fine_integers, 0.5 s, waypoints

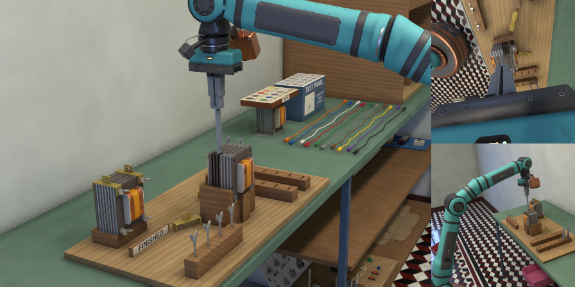R 782 201 316, 1 -4 -100, 99 16 0, 3. Base. Camera -61 1214 653, 61 -73 -31, -77 -64 -3
78234,20104,31631,20217,23642,-381,290,0,0,0

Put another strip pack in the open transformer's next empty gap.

78362,19649,26229,20216,23640,-382,0,5,-12,1
